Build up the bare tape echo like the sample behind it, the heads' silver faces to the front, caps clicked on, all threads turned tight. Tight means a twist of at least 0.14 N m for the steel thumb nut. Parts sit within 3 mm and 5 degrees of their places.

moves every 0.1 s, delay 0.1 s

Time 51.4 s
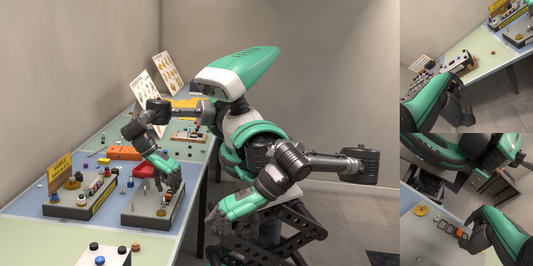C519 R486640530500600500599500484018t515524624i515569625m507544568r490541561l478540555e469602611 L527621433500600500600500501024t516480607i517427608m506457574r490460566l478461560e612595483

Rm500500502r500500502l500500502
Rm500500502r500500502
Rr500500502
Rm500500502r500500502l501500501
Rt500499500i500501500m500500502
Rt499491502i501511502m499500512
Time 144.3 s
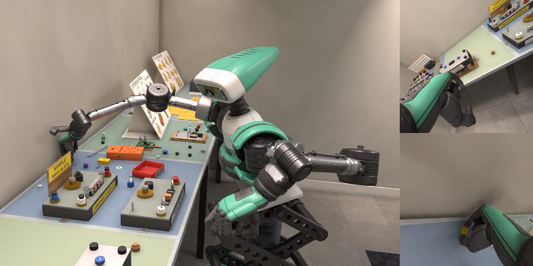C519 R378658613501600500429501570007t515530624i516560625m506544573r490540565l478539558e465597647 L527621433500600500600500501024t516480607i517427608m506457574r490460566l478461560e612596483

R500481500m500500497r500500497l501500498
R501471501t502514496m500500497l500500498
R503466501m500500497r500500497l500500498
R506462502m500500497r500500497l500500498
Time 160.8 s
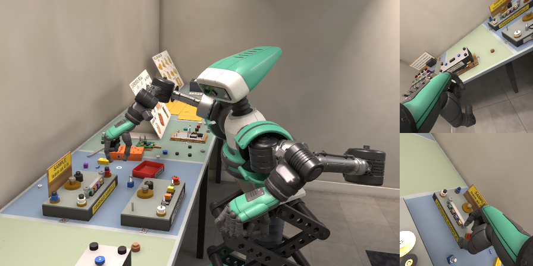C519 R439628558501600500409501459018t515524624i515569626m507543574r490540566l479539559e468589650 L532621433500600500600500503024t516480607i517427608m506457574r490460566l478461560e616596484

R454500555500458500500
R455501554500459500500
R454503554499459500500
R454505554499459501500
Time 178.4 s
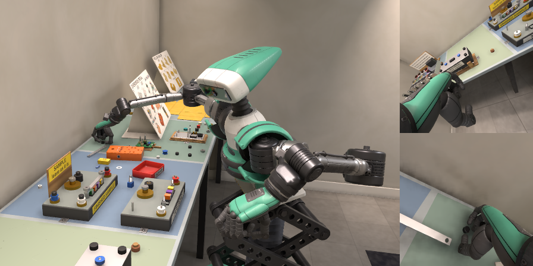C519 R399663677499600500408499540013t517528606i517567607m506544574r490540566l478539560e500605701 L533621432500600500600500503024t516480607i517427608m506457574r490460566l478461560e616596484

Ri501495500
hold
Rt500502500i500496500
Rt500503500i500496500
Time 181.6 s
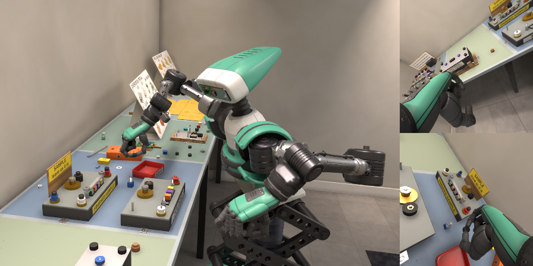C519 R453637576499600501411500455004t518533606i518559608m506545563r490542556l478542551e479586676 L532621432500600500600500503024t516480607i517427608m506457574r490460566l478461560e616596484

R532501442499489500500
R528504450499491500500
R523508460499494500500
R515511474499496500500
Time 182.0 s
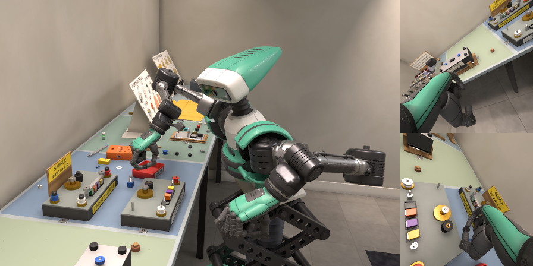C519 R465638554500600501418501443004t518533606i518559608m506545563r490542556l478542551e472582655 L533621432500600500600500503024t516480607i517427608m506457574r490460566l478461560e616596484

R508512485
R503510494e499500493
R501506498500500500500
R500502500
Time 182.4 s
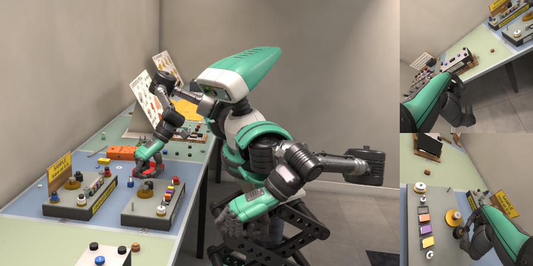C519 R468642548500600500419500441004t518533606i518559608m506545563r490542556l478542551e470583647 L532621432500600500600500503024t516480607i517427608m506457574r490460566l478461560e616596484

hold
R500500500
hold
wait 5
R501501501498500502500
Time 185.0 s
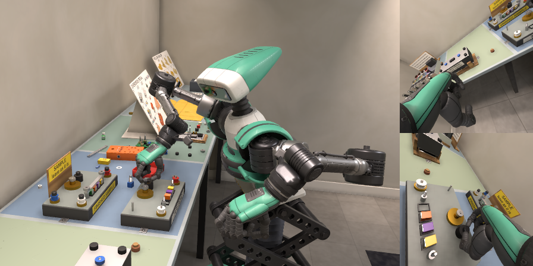C519 R468646548494600496420493441004t517533607i518560608m506545563r490543556l478542551e469584647 L532621432500600500600500503024t516480607i517427608m506457574r490460566l478461560e616596484

R500496500t500497501i500502500
R499493500t500496501i500503500
R496492497503500497500t500494500i499507500m500499504r500499504l500499503
R493492495505500494500t500496499m500500506
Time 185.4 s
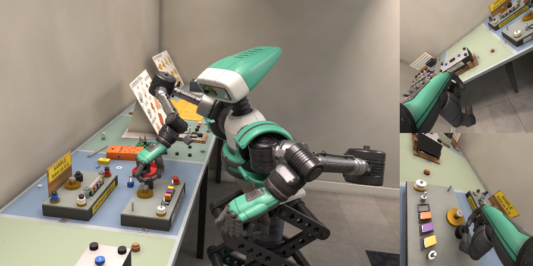C519 R468645548494600496420493441009t517530607i518562608m506545563r490543556l478542551e469584647 L532621432500600500600500503024t516480607i517427608m506457574r490460566l478461560e616596484

R491495493504500495500m500500506r500498507l501498506
R491499493m500500506r500500504l500499504
R494503495m500499505r500501504l500500503
R497504498m500499504r500500502l500500502
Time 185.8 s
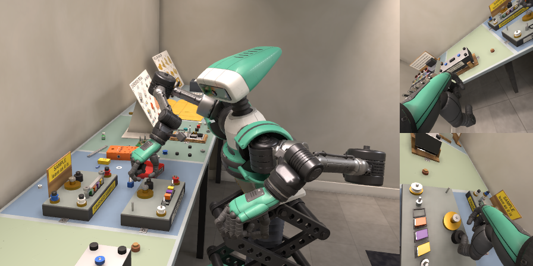C519 R465643546500600501419500441015t517526606i517568608m506544570r490541562l478540556e469584645 L532621432500600500600500503024t516480607i517427608m506457574r490460566l478461560e616596484

R500506500r500500502
R500509500e499500498
R500512500r500499501l501500501
R500515500r500499501
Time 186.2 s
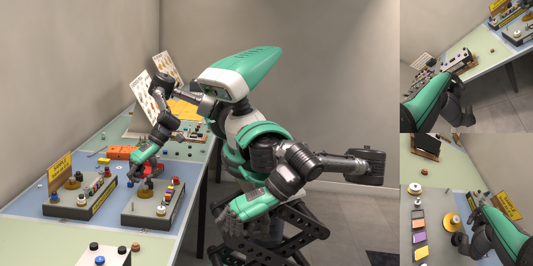C519 R464644545500600500420500441014t517527605i517568608m506543574r490542564l478540558e469584644 L533621433500600500600500503024t516480607i517427608m506457574r490460566l478461560e616596484

R499516500
R498516500r500499501l500499501
R498516500t502497505
hold
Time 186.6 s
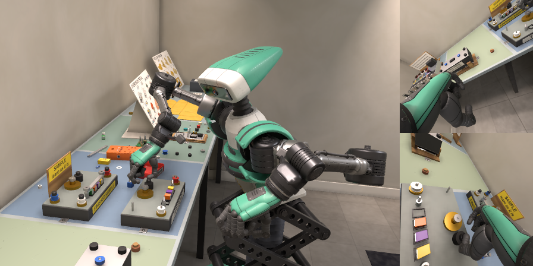C519 R465645546500600500420500441013t516528602i517568608m506543574r490540566l479539559e469584644 L533621433499600500600501503024t516480607i517427608m506457574r490460566l478461560e616596484

Rt502496507
Rt502495508
hold
Rt503494509
hold
R498514500t504492510
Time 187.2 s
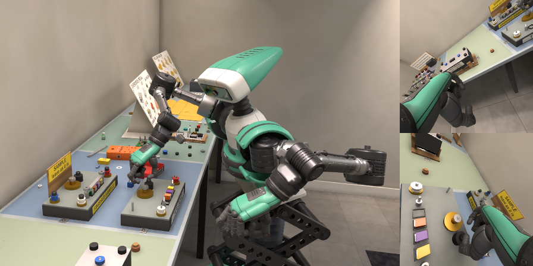C519 R464645546500600500420500441013t516528603i517568608m506543574r490540566l478539560e469584644 L533621433499600500600501503024t516480607i517427608m506457574r490460566l478461560e616596484

R498511500
R499506500t504491509
R500501500
R501495501
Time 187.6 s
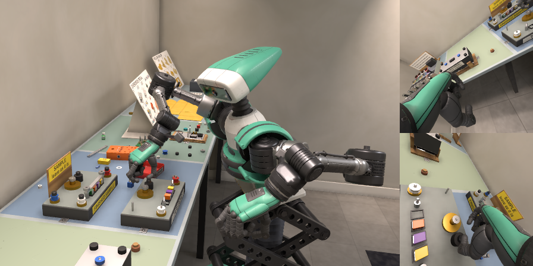C519 R464644545500600500419501441015t518526607i517568608m506543574r490540566l478539560e469584644 L533621433500600500600500503024t516480607i517427608m506457574r490460566l478461560e616596484

R501487501t502492504
R501478504500501501500e505488506
R498469508t498502497e507485511
R497466516500501500500t498506495
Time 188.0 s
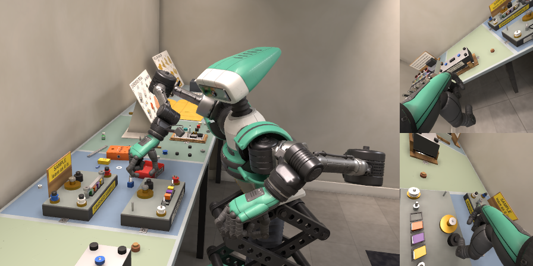C519 R464638546500600501419500441023t520518612i517568608m506543574r490540566l478539560e470582645 L532621432500600500600500503024t516480607i517427608m506457574r490460566l478461560e616596484

R496465525500502500500t498506495
R495468537t499504497
R494472548500503500500
R493479558500503499500e519504556
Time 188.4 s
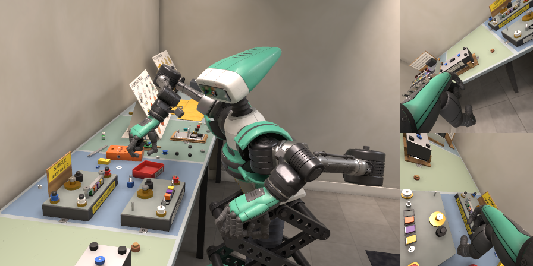C519 R462624557499600500418500443016t518525607i517568608m506543574r490540566l478539560e474578655 L533621432500600500600500503024t516480607i517427608m506457574r490460566l478461560e616596484

R493486565500503499500e524511560
R493491569500503500500e530518563
R493495571501504500500e534524560
R493499572501504499500e540529557
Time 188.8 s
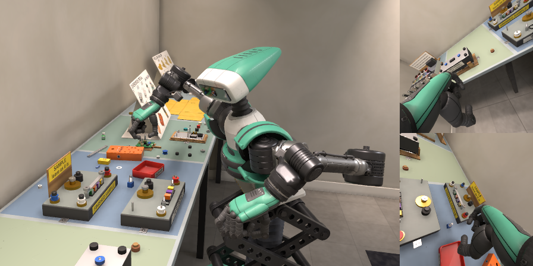C519 R460619583499600499415499447016t517525607i517568608m506543574r490540566l478539560e483582679 L532621433500600500600500503024t516480607i517427608m506457574r490460566l478461560e616596484

R494500572501504499500e546532553
R495500572501504500500e550535547
R496500572501504500500e553536539
R498500572501503499500
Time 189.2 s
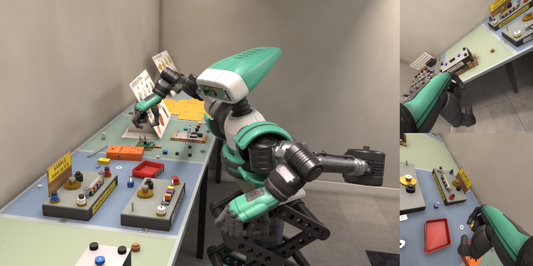C519 R458618612499600500412499452016t517525607i517568608m506543574r490540566l478539560e501595700 L532621433500600500600500503024t516480607i517427608m506457574r490460566l478461560e616596484

R500501572501503499500
R501501572501504500500
R502501573501504500500e550534509
R503500573501504499500e543531504
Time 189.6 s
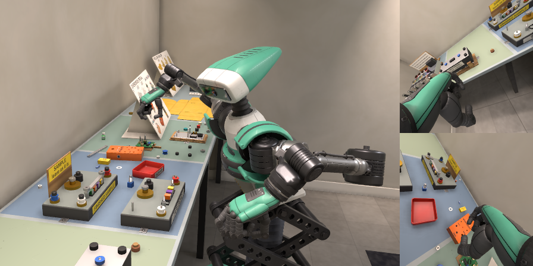C519 R459618640499600500410499456016t517525607i517568608m506543574r490540566l478539560e524609710 L532621433500600500600500503024t516480607i517427608m506457574r490460566l478461560e616596484

R505500572500503499500e538529500
R506500571500503500500e533524497
R506501570501503500500e527520496
R506500566501503500500
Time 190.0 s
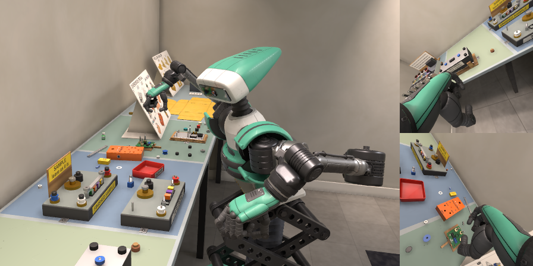C519 R461618668499600499408499460016t517525607i517568608m506543574r490540566l478539560e540621710 L532621433500600500600500503024t516480607i517427608m506457574r490460566l478461560e616596484

R505503559501503499500
R504505548
R502506535
R502506522501501500500e503507498
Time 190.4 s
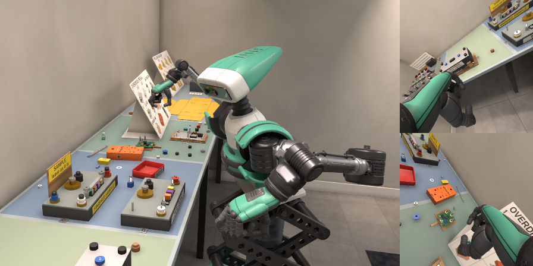C519 R464619690500600500407500463016t517525607i517568608m506543574r490540566l478539560e548625708 L533621433500600500600500503024t516480607i517427608m506457574r490460566l478461560e617596484

R501504512e502504499
R500502505e502501500
Re500500500
hold
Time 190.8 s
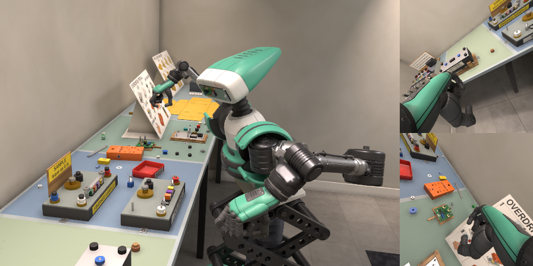C519 R464621695500600500407500464016t517525607i517568608m506543574r490540566l478539560e549627708 L532622433500600500600500503024t516480607i517427608m506457574r490460566l478461560e616596484

hold
R500501500
hold
hold
hold
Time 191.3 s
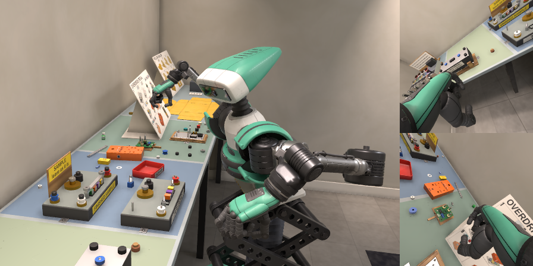C519 R464621695500600500407500464016t517525607i517568608m506543574r490540566l478539560e549627708 L532621433500600500600500503024t516480607i517427608m506457574r490460566l478461560e616596484

Lt501501504i499497506
Lt502509512i498487514
Lt501521517i498475516
Lt498529512i500473509
Lt498522505
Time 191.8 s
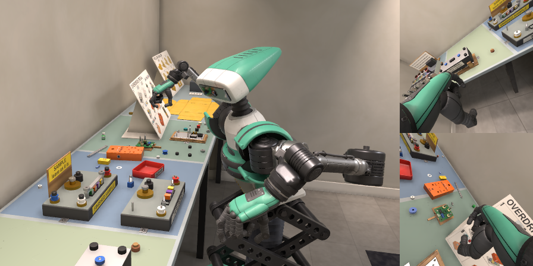C519 R464621695500600500407500464016t517525607i517568608m506543574r490540566l478539560e549627708 L532621433500600500600500503047t518494622i514407624m506457574r490460566l478461560e616596484

Lt498513499i501492499
Li500498500
hold
hold
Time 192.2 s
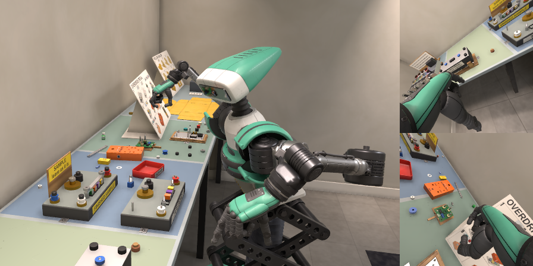C519 R464621695500600500407500464016t517525607i517568608m506543574r490540566l478539560e549627708 L532621433500600500600500503072t515512623i515394623m506457574r490460566l478461560e616596484

hold
B500496496
B500489490
B500480482
B499472474
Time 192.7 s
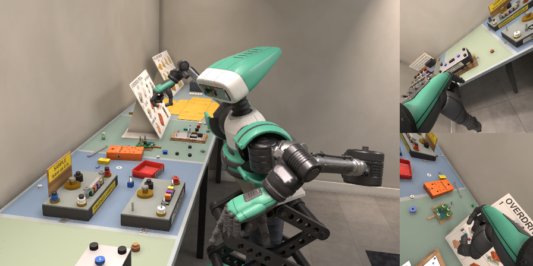C519 R465621697500600501406500465016t517525607i517568608m506543574r490540566l478539560e550627710 L531622434500600500600500502072t515512623i515395624m506457574r490460566l478461560e615596485

B499465466
B498458460
B498451455
B497445449
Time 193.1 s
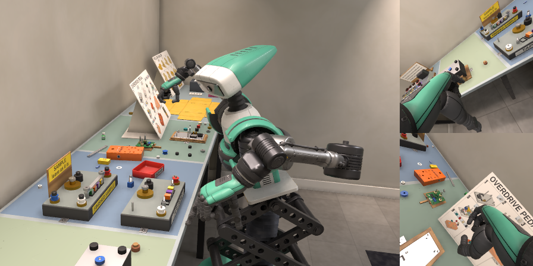C519 R473621719500600501404500473016t517525607i517568608m506543574r490540566l478539560e559627724 L515622451500600500600500494072t515512623i515395624m506457574r490460566l478461560e604596495

B497441444
B497438441
B496435439
B496433437
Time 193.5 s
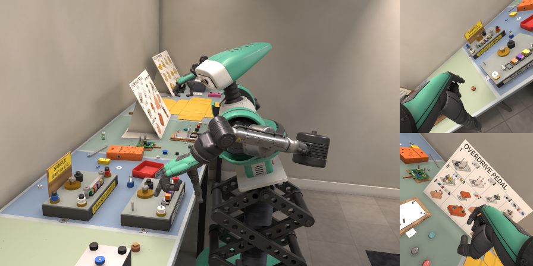C519 R490621756500600501401500488016t517525607i517568608m506543574r490540566l478539560e576627748 L492621485500600500598500479072t515512623i515395624m506457574r490460566l478461560e586596514

B496432435
B496432436
B496434438
B496437441
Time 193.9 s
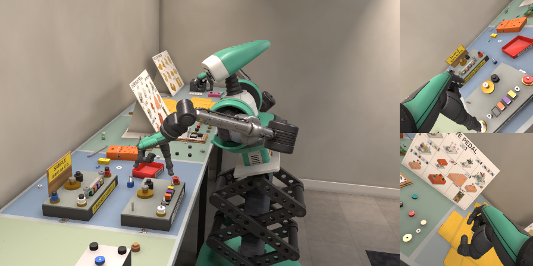C519 R518621795500600500400500506016t517525607i517568608m506543574r490540566l478539560e601627771 L472621528500600500592500462072t515512623i515395624m506457574r490460566l478461560e570596540

B497441444
B497445448
B498451453
B498457459
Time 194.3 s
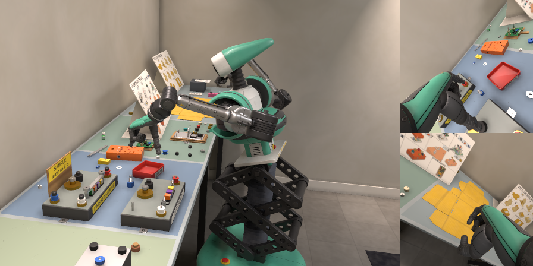C519 R549621825500600500402500521016t517525607i517568608m506543574r490540566l478539560e627627789 L461621568500600500585500448072t515512623i515395624m506457574r490460566l478461560e559596565

B499464466
B499471473
B500480481
B500488489
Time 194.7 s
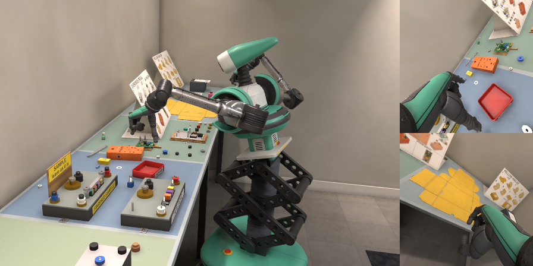C519 R570621841500600500405500531016t517525607i517568608m506543574r490540566l478539560e644627797 L457621595500600500580500439072t515512623i515395624m506457574r490460566l478461560e555596581

hold
hold
hold
hold
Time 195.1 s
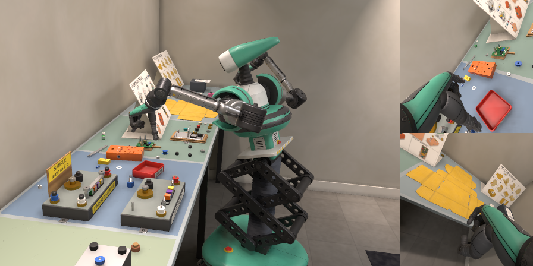C519 R574621844500600500406500533016t517525607i517568608m506543574r490540566l478539560e648627799 L457621600500600500578500438072t515512623i515395624m506457574r490460566l478461560e554596585

hold
L498493504t500494501i500501500
L495487507500501500500t500488502i500507502
L490486515500502500500t500484501i500511501
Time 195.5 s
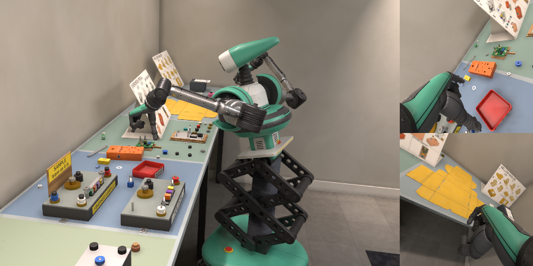C519 R574621844500600500406500533016t517525607i517568608m506543574r490540566l478539560e648627799 L457621600500600500578500438071t515511623i515395624m506457574r490460566l478461560e554596585

L485490522500503500500t500487500i500515501
L478494532500505500500t500490500i500512500
L472496540500507500500t500489500i500512500
L466498548500509500500t500486500i500512500
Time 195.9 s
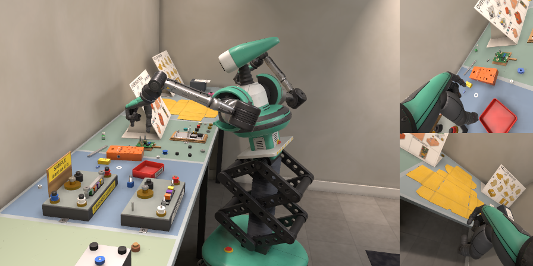C519 R574621844500600500406500533016t517525607i517568608m506543574r490540566l478539560e648627799 L451616608500600500576500435046t516494624i515410625m506457574r490460566l478461560e547594584

L463499552500510500500t500486500i500512500
L461500556500512500500t500489500i500512500
L461500558501513500500t500498500i500504500
L460501559501513501500t501486497i502516497m500500498r500500498l501499498
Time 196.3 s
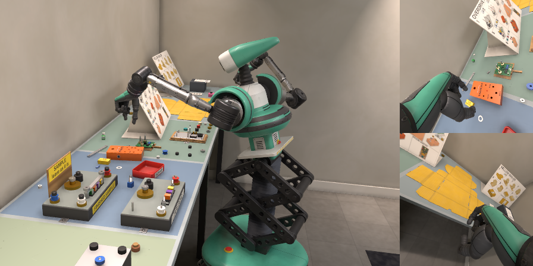C519 R574621844500600501406500533016t517525607i517568608m506543574r490540566l478539560e648627799 L437616629500600499566499425024t515479625i515425625m506457574r490460566l478461560e526595585

L459502558500513501500t500499500i500503500m500500501r500499500l501500500
L459504558500514501500t500493498i500509498m500500499r500500499l501500499
L460506558501514500500t501484495i502516495m500500498r500499498l500500498e430535550
L461509558501514500500t499503501i499497501m500500501r500500501l500500501e441523555
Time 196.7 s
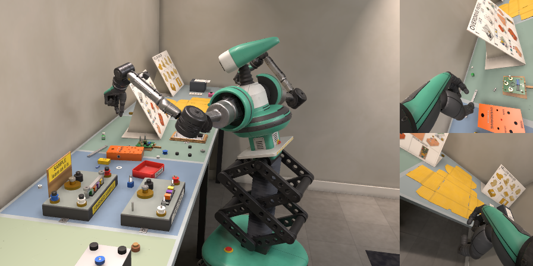C519 R574621844500600501406500533016t517525607i517568608m506543574r490540566l478539560e648627799 L422617652500600500551500414014t516473624i516433625m506457574r490460566l479461559e497607596

L462512556500514501500m500500501r500500501l500500501
L465519552499513501500
L468525547499511501500
L473532540500510501500
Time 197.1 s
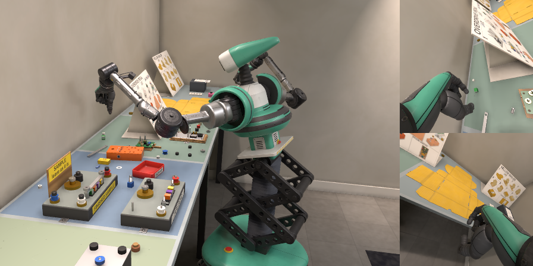C519 R574621844500600501406500533016t517525607i517568608m506543574r490540566l478539560e648627799 L407621675501600500534500406016t515475624i515431626m506457574r490460566l479461559e477614619

L477537532500508501500
L483540522500507501500
L489540515500505501500
L494535508500503501500
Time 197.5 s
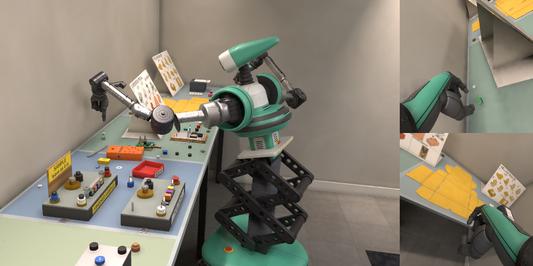C519 R574621844500600500406500533016t517525607i517568608m506543574r490540566l478539560e648627799 L398635689501600500522499402018t515476625i515430626m506457574r490460566l479461559e471617634

L497527504500502501500
L499517501
L499509500
hold
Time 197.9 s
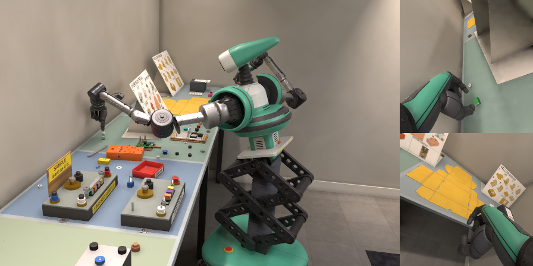C519 R574621844500600500406500533016t517525607i517568608m506543574r490540566l478539560e648627799 L397647691500600500518499402018t515476625i515430626m506457574r490460566l479461559e471622635

hold
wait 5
L500506500
L499514500500501500500
L499520500e501505498
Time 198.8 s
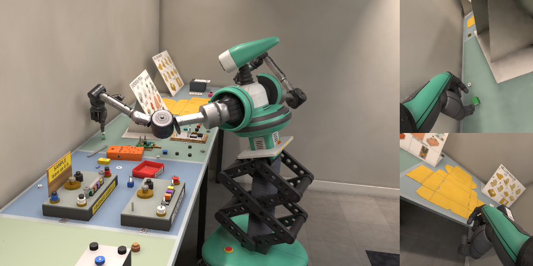C519 R574621844500600500406500533016t517525607i517568608m506543574r490540566l478539560e648627799 L397649691500600500519500402018t515476625i515430626m506457574r490460566l479461559e471622635

L499520500
L500518499
L500514500
L501508500
